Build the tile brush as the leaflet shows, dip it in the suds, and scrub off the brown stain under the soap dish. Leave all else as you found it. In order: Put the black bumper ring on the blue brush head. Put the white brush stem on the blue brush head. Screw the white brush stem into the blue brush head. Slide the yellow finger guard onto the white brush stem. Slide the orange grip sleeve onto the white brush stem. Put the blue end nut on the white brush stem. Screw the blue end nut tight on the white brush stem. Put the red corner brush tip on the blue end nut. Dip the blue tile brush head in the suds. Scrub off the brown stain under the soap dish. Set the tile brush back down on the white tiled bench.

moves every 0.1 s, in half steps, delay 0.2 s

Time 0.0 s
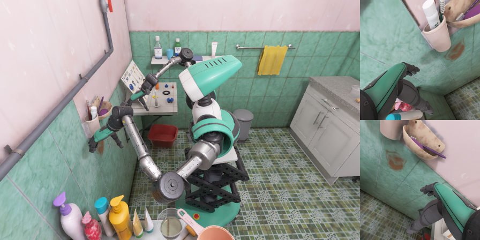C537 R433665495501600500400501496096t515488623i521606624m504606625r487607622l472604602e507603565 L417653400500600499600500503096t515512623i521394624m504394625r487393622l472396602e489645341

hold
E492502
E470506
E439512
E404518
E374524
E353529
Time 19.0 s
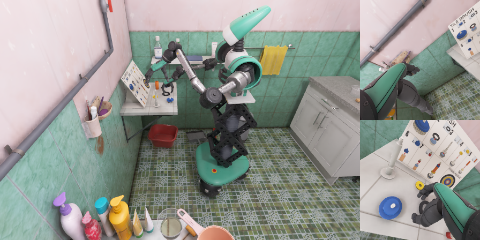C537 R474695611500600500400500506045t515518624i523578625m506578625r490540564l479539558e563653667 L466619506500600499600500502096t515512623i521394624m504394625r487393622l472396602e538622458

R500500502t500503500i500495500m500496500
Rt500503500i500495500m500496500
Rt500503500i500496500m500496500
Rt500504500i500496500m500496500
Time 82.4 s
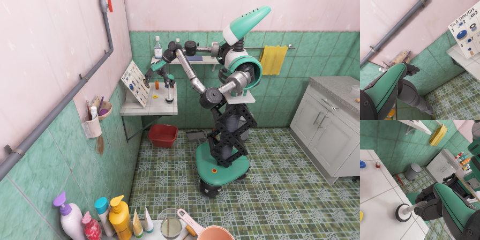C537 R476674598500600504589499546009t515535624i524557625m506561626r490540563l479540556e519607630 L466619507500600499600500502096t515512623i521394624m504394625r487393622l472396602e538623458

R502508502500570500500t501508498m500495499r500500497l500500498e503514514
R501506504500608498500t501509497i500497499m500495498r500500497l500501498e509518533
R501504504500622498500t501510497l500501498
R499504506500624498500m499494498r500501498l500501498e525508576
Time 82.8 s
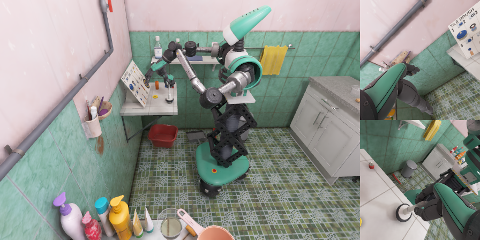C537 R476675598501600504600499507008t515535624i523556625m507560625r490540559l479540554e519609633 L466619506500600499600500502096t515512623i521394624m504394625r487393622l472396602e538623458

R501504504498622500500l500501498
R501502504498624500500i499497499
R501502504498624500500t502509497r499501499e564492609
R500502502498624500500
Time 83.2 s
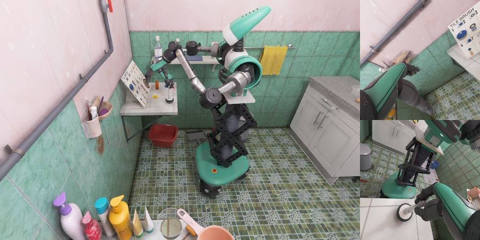C537 R476675598502600502579500438007t515536624i524556625m506560626r491541558l478541552e526610650 L466619507500600500600500502096t515512623i521394624m504394625r487393622l472396602e538623458

R500502502498624500500
R502500500498618498500m500494497r500501499e575480577
R502500500496608501500
R502500498498598500500e550466540
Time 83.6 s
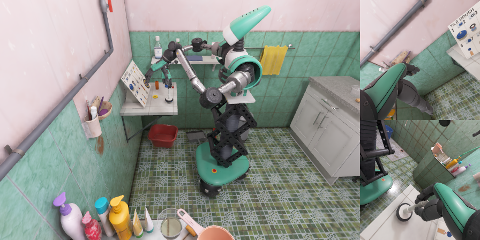C537 R477675599503600500495500400007t515536624i524556625m506560626r490541557l478541551e540606668 L466619507500600499600500502096t515512623i521394624m504394625r487393622l472396602e538623458

R502500498498586500500
R501500496498574500500
R501500496498566500500
R502500498498566500500e510498506 Le500498500
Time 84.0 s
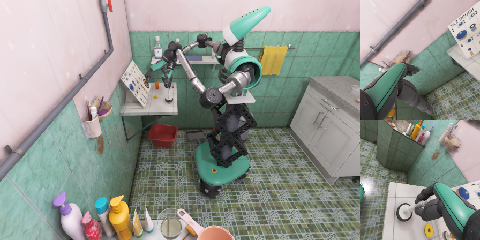C537 R477675599502600498438499421007t515536624i524556625m506560625r490542556l478541551e548600674 L466619507500600499600500502096t515512623i521394624m504394625r487393622l472396602e538623459

R502500500500572500500e508530508 Le500498500
R498500502500578500500e501544506
R496500501500584500500
R498500498500600500500
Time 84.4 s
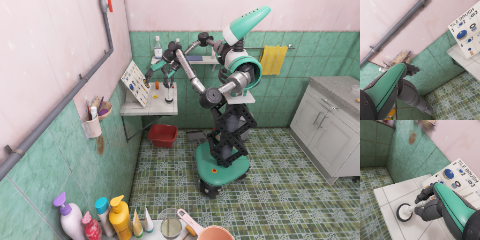C537 R477675598501600497412499453007t515536624i524556625m506560625r490542556l478541551e549603675 L466619507500600499600500502096t515512623i521394624m504394625r487393622l472396602e538623458

R499500496500614500500e435500447
R499502496500622500500
R498502498502624500500e417504414
R500502500502624498500
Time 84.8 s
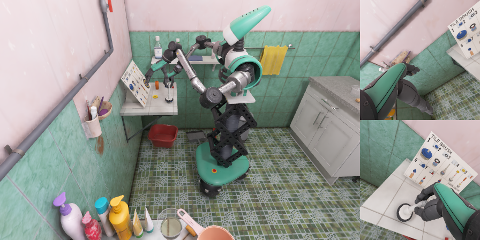C537 R477675598498600496402499522007t515536624i524556625m506560625r490542556l478541551e538604667 L466619507500600499600500502096t515512623i521394624m504394625r487393622l472396602e538622458

R500504500501624496500e434518406
R502504500501624496500e444520408
R503506497501622496500e452496404
R505506497501622494500e463466408
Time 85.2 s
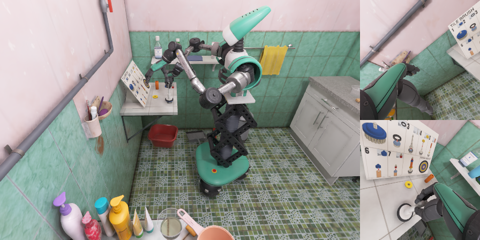C537 R476675598496600499453499588007t515536624i524556625m506560625r490542556l478541551e525607649 L466619507500600499600500502096t515512623i521394624m504394625r487393622l472396602e538622458

R503504497499612496500e472450414
R502502498499572496500
hold
R504504499499506496500
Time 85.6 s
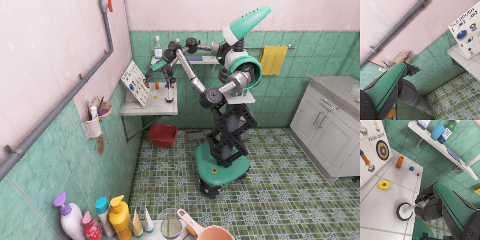C537 R476675598496600503530499596007t515536624i524556625m506560625r490542556l478541551e520601634 L466619506500600499600500502096t515512623i521394624m504394625r487393622l472396602e538623458

hold
Rt502508498r500501499
R501502496t501504499i500498499m500497499r500501500e501490496
R501500496t499500500i500501500m500501500r500499500e500484492
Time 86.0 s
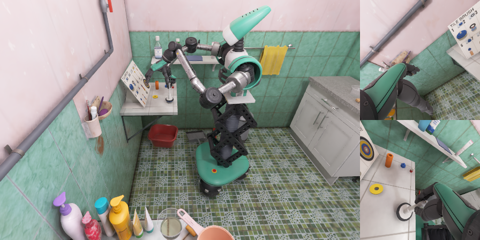C537 R476675599497600503535498594007t515536624i524556625m506560625r490542556l478541551e520601633 L466619507500600499600500502096t515512623i521394624m504394625r487393622l472396602e538623458

R503498495498470498500t500499500r500499500e504470501
R503498495498426500500t500498500i500502500m500502500
R503496497500392500500t500498500i500502500m500502500
R503496497500382502500t500497500i500504500m500503500
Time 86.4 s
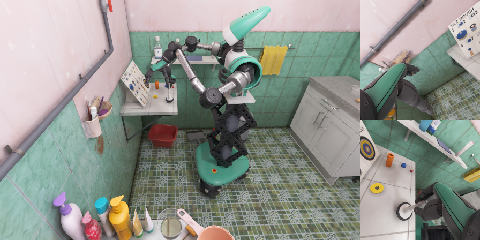C537 R476675598497600502522499598010t516535624i524558625m506562625r490542556l478541551e521596634 L466619506500600499600500502096t515512623i521394624m504394625r487393622l472396602e538623458

R504496499500380502500t500492500i500509500m500507500r500499504l500499503
R504496499500380502500i500508500m500505500e547472580
R504498501500380502500i500506500r500499507l501497504e555494590
R502496502500382502500l501499504e567524606
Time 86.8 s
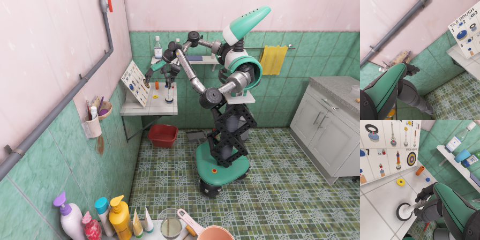C537 R477675598497600499444499583021t515529624i524564625m506567625r490541558l478541553e528590648 L466619507500600500600500502096t515512623i521394624m504394625r487393622l472396602e538623458

R503498505500382502500r500500504l501499504e579550611
R502498508500382502500r500500502
R500498508500392502500r500500502l500500502
R499498506500406502500
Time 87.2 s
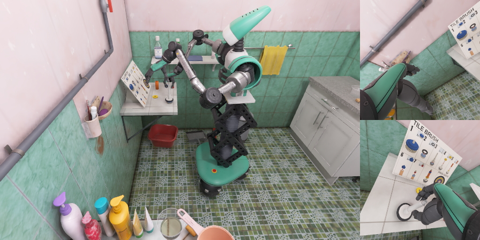C537 R478675597499600498401499513027t515526624i524568625m506568625r490540564l479539558e542596669 L466619507500600500600500502096t515512623i521394624m504394625r487393622l472396602e538623458

R498498502498418500500l500500501
R497498503498426500500
R495498505498432500500
R495498507498436500500e502528508
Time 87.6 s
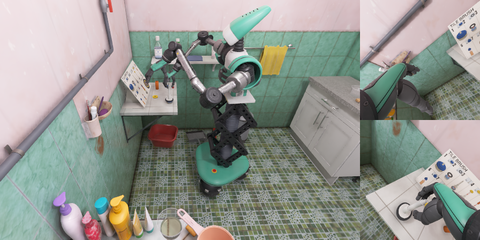C537 R478675598501600498413499450027t515526624i524568625m506568625r490540566l479539559e549596674 L466619507500600499600500502096t515512623i521394624m504394625r487393622l472396602e538623458

R497500507500436500500e499552506
R499502506500428500500e487560497
R497500505500416500500e474564485
R497496503500406500500
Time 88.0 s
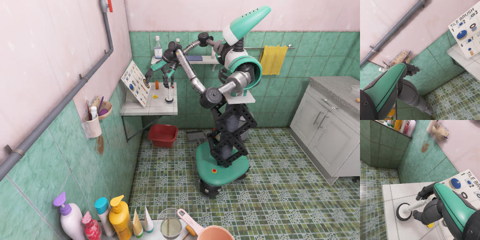C537 R478675599502600498450500413027t515526624i524568625m506568625r490540566l479539559e548605675 L466619507500600499600500502096t515512623i521394624m504394625r487393622l472396602e538623459

R500504500500394498500
R498498498500386500500
R498500498500382500500
R500500498500394500500
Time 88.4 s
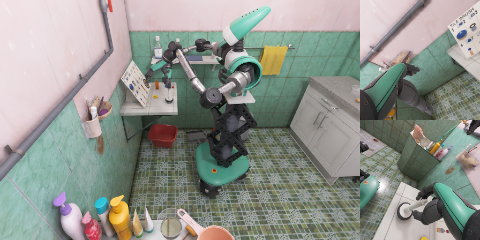C537 R477674599503600499519499402027t515526624i524568625m506569625r490540566l479539559e538613666 L466619507500600499600500502096t515512623i521394624m504394625r487393622l472396602e538623458

R500498498502434500500
hold
R500500502502496500500
hold
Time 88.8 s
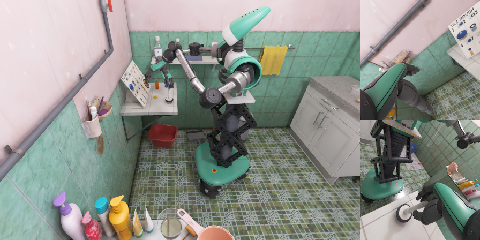C537 R477674598503600500564498423027t515526624i524568625m506569625r490540566l479539559e529615654 L466619506500600499600500502096t515512623i521394624m504394625r487393622l472396602e538623459

hold
hold
R497500495
R495500489
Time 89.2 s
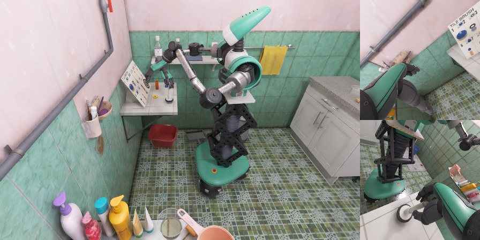C537 R477674599503600500564498423027t515526624i524568625m506569625r490540566l479539559e529615654 L466619507500600499600500502096t515512623i521394624m504394625r487393622l472396602e538623459

hold
hold
hold
hold
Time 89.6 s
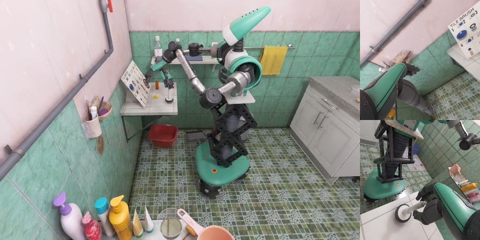C537 R476674597503600500564498423027t515526624i524568625m506569625r490540566l479539559e528615653 L466619507500600499600500502096t515512623i521394624m504394625r487393622l472396602e538623458

hold
Rt500504500i500496500m501496500
hold
Ri500496500m500496500
Rt499503500i500496500m500495500
Rt499503500i500496500m500495500
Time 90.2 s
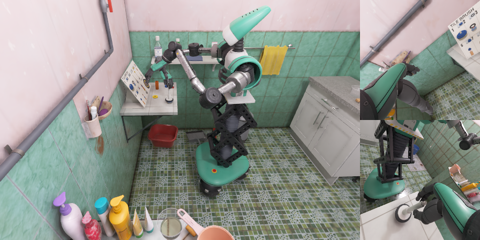C537 R476674597503600500564498423021t516529624i524565625m507565625r490540566l479539559e528615653 L466619507500600499600500502096t515512623i521394624m504394625r487393622l472396602e538623458

Rt500503500i500496500m500495500
Rt500504500i500496500m500495500
Ri500496500m500495500
Rt500499500i500495500m499500500
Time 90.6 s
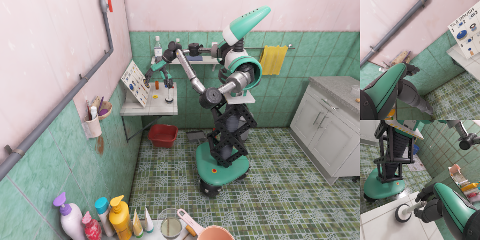C537 R476674597503600500564498423013t515532624i524560625m506560625r490540566l479539559e528615653 L466619507500600499600500502096t515512623i521394624m504394625r487393622l472396602e538623458

Ri500495500m500501499
Ri499495500
Rt500505499i499500499m500497499
Rt501508499i499499499m500495499r500500498l500501498
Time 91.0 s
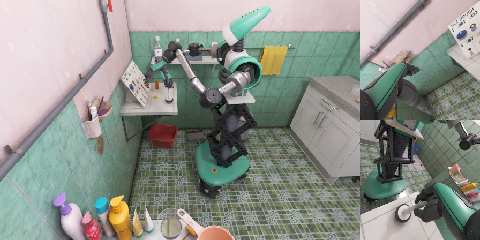C537 R476674597503600500564498423011t515531624i524555626m506559625r490540566l479539559e528615653 L466619507500600499600500502096t515512623i521394624m504394625r487393622l472396602e538623458

Rt501506499i500500499m500496500r500500497
Rt501505499i499498499m500496499l501500497
Rt500506498i499497499m500495498r500500497l501500498
Rr500500497l500500498
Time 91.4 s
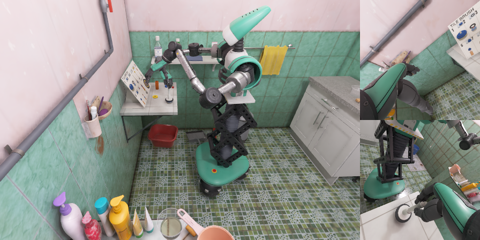C537 R476674597503600500564498423009t515533624i524555625m507559626r490540564l479540557e528615653 L466619507500600499600500502096t515512623i521394624m504394625r487393622l472396602e538623458

Rl500500498
Rt500507498r500500497l500500498
hold
R500504500
R500508500500508500500i500498499r500501499l500501499e503494505
R500508500502546500500
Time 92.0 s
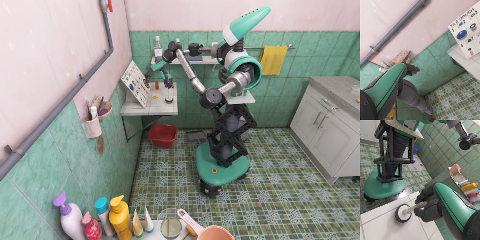C537 R476675597503600500564498423008t515533624i523555625m507558625r490540559l479540554e528615653 L466619507500600499600500502096t515512623i521394624m504394625r487393622l472396602e538623458

R498506502502590502500t500507498m499495498l500501499
R498504502500614500500t501508498m499494498r499501499l500501499e573490588
R498504502498618500500t501509497r499501498l500501498
R498502500498610500500m500493497e566474563
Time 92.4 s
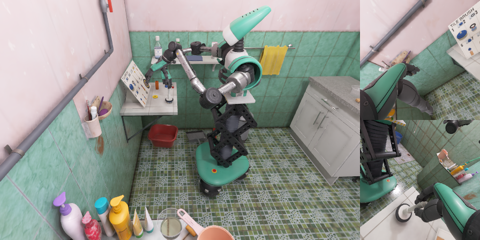C537 R476675597503600500519500402008t514534624i524554625m506558625r490541558l478541553e536613664 L466619507500600500600500502096t515512623i521394624m504394625r487393622l472396602e538623458

R500502500498598500500i499498499r500501499
R500502498498590500500r500501499e540468532
R500502498498582500500
R502502498498576500500
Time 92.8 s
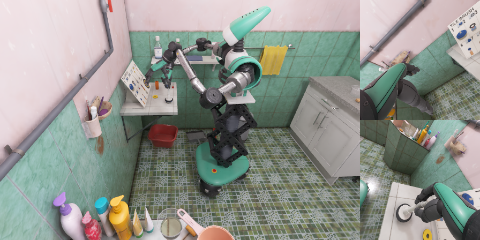C537 R476676597503600498450500413008t514533624i523554624m507558625r490542556l478542551e547608674 L466619506500600499600500502096t515512623i521394624m504394625r487393622l472396602e538623459

R502502498498572500500e504478501
R502502498500576500500
R500500498500580500500
R500500498500586502500
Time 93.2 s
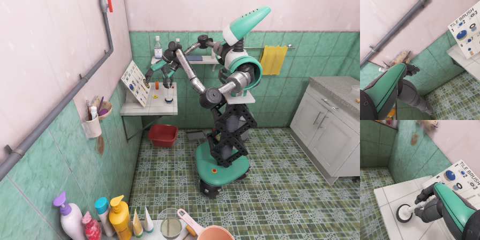C537 R476676597501600497414499449008t514533624i523555624m507558625r490542556l478542551e548603675 L466619507500600499600500502096t515512623i521394624m504394625r487393622l472396602e538623459

R498502498500600502500e456502467
R498502498500614500500
R500502498500620500500
R502502498500620498500e423506413
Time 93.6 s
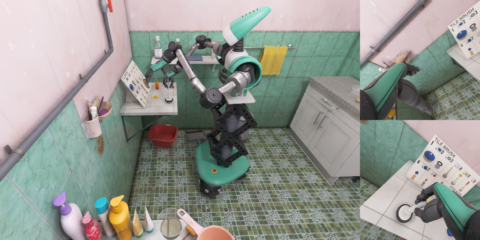C537 R476676597498600496403499525008t514533624i523555624m507558625r490542556l478542551e541604669 L466619507500600499600500502096t515512623i521394624m504394625r487393622l472396602e538623459

R502502500502620498500
R502504500502622498500t502509498i500499500
R504504499502622498500e450526413
R504506499501620496500e458506415
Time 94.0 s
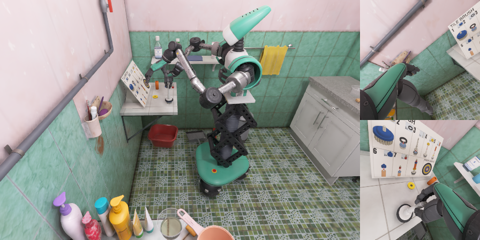C537 R475676597496600499454499589008t514533624i524555625m507558625r490542556l478542551e527607652 L466619507500600499600500502096t515512623i521394624m504394625r487393622l472396602e538623458

R504506499501620496500e464476412
R503506497501610496500m499492497e474464422
R502502498500570498500
hold
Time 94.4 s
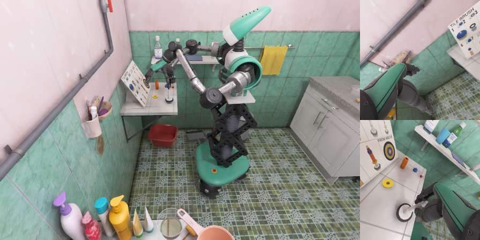C537 R476676598497600503530498595008t514533624i524555625m507558625r490542556l478542551e520604636 L466619506500600499600500502096t515512623i521394624m504394625r487393622l472396602e538623458

hold
Rt503509498m499493497
Rt501504499i500499500m500497499e499494496
R500500498t499500500i500501500m500501500
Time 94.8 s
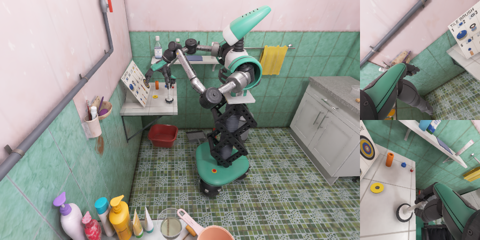C537 R476676598497600502534499594008t514533624i524555625m506557625r490542556l478542551e520604634 L466619507500600499600500502096t515512623i521394624m504394625r487393622l472396602e538623458

Rt499499500e498488492
Rt500498500i500502500m500502500
Rt500498500i500502500m500502500
Rt500497500i500504500m500503500
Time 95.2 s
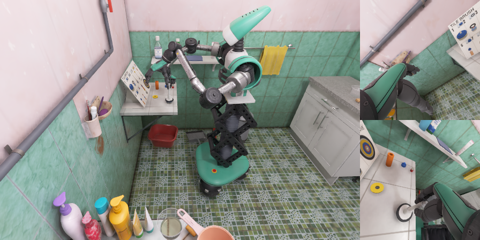C537 R476676598497600502534499594012t514531624i524557625m506560625r490542556l478542551e520602633 L466619507500600499600500502096t515512623i521394624m504394625r487393622l472396602e538623458

Rt501492500i500512500m500510500r500498503l500499501
Rt501488500i500516500m500514500r500498506l501498505
Rt501491500m500511500r500498506l500499504
Rr500500503l500499503
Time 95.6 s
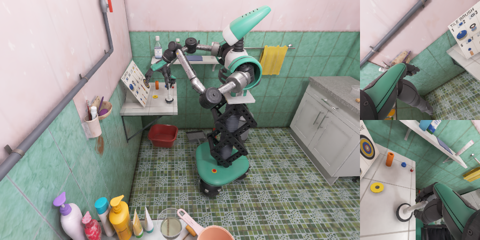C537 R476676598497600502534499594029t514524624i524567625m506569625r490541559l478540553e520602633 L466619507500600499600500502096t515512623i521394624m504394625r487393622l472396602e538623458

Rr500500502l501498503
Rr500500502
R502490500l501499503
R502476498r500500502e503472497
R502456498r500500502e504452491
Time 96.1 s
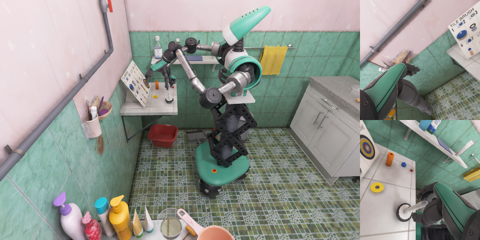C537 R476675598498600502534499594040t515519624i524574625m506574625r490540564l479538558e520602633 L466619507500600499600500502096t515512623i521394624m504394625r487393622l472396602e538623458

R502440498r500500502l500501501e509436488 Le500498500
R502430498e510442492
R502428500e514448497
R500442500e512460497
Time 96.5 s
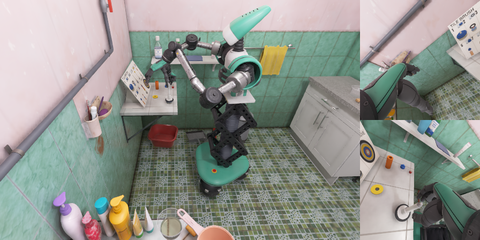C537 R476666597497600502535499594040t515519624i524574625m506574625r490540566l479539559e521591631 L466619507500600499600500502096t515512623i521394624m504394625r487393622l472396602e538623458

R500470500
hold
hold
hold
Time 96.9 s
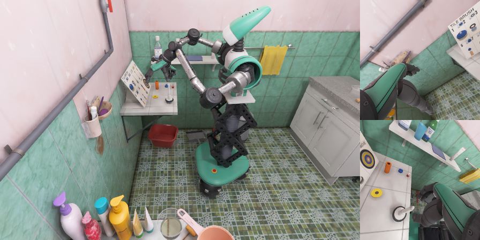C537 R476657597497600502535499594040t515519624i524574625m506574625r490540566l479539559e523585631 L466619507500600499600500502096t515512623i521394624m504394625r487393622l472396602e538622458

Ri500501501
Rt500496501i499506502m499495497
Rt500486502i496516502m499480485
Rt500476500i493524499m499473469
Rt501474498i493524497m500477456
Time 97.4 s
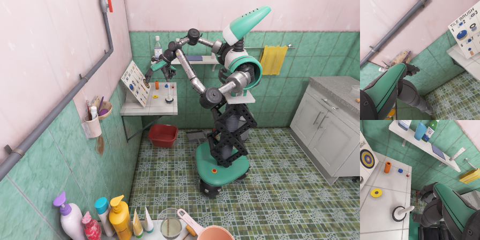C537 R476657597497600502535499594043t515517625i523578626m506571623r490540566l479539559e523585631 L466619507500600499600500502096t515512623i521394624m504394625r487393622l472396602e538622458

Rt501482497i495516497m501488469
Rm501499484
Rt500497499m501500493
hold
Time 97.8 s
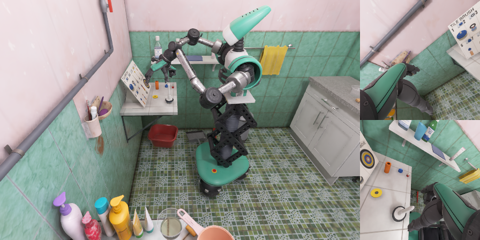C537 R476657597497600502535499594069t515490624i516605624m506543579r490540566l479539559e523586631 L466619507500600499600500502096t515512623i521394624m504394625r487393622l472396602e538622458

hold
hold
hold
hold
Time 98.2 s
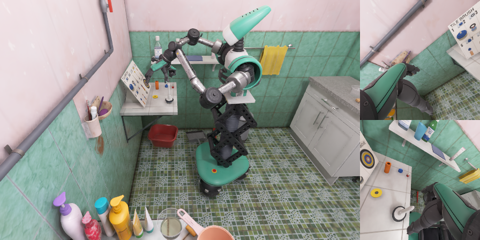C537 R476657597497600502535499594071t515488623i515604624m507544574r490540566l479539559e523586631 L466619507500600499600500502096t515512623i521394624m504394625r487393622l472396602e538622458

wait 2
R484502512500488502500t500507502i500497501
R466508522501474506500t500513501i500492501
R452530531503454512500t500516501i500488501
R448552534502438516500i500490500
R447566539500430516500t500504500
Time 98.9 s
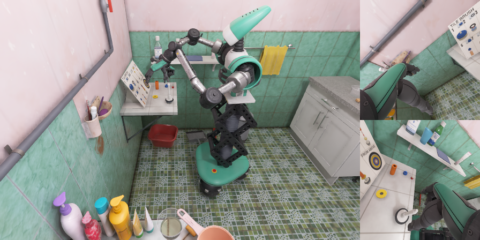C537 R470660601494600502518499598055t515500625i515595627m507544574r490540566l479539559e523586633 L466619507500600499600500502096t515512623i521394624m504394625r487393622l472396602e538622458

R446568541498428517500t500502500i500501499e513540569
R444570543496428519500t500515500i500491501m500500499r500500499l500500499e520552581
R444570543494428518500t500502500i500498500m499500500r500501500l501500500e527558584 Le498498500
R446570541494428518500t500505500i500495500r500500499e534558578
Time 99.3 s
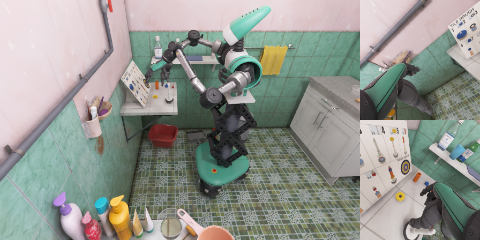C537 R457675609483598494464500593039t515511625i515586626m507544574r490540566l479539559e526593645 L466619507500600499600500502096t515512623i521394624m504394625r487393622l472396602e538622458

R446570541491428516500t501517498i501481498m500500498r500500498l500500499e537560572
R446568543489428515500t500497500i500500499m500500501r500500501l500500501e539558563
R450570542489432513500m500500501r500500501l500500501
R462564533490446510500t499487500l500500501
